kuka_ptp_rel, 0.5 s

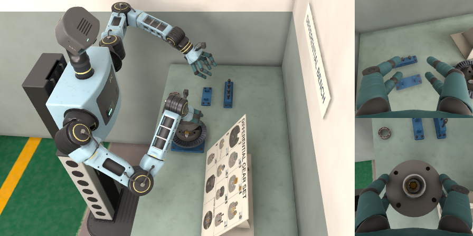R joints 41 10 -51 110 -128 94 -102, 395 88 155, 6 49 -87, 99 -12 0, 98, tips 20 -56 132, 19 58 132, -19 58 133, -19 -55 133. L joints 91 102 -98 133 -111 42 -67, 468 342 205, 68 -19 -70, -26 -97 0, 50, tips 19 33 131, 19 -33 131, -19 -33 131, -19 33 131. Torso joints 726. Base. Camera 576 -836 1223, -16 64 -75, 99 14 -8

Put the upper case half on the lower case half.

R: PTP_REL {A1 -3.18, A2 2.42, A3 1.19, A4 2.24, A5 0.27, A6 -4.29, A7 -1.75}
R: GRIP(83.2)
L: GRIP(49.8)
